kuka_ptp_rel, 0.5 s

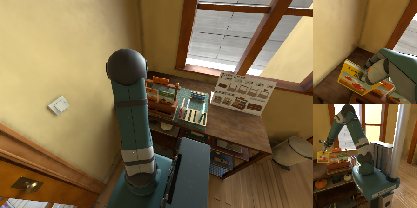R joints 63 19 113 -1 36, 361 -517 307, 44 -9 -89, -1 -100 10, 2, tips 16 34 124, 16 57 125, 7 45 62. Torso joints 736. Base. Head -70 47. Camera -33 98 843, 23 -64 -73, -94 -34 0

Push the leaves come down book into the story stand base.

PTP_REL {A1 5.54, A2 5.10, A3 16.37, A4 -32.89, A5 -4.81}
GRIP(0.1)
SET_thumb({thumb_x 0.0, thumb_y 1.0, thumb_z -0.5})
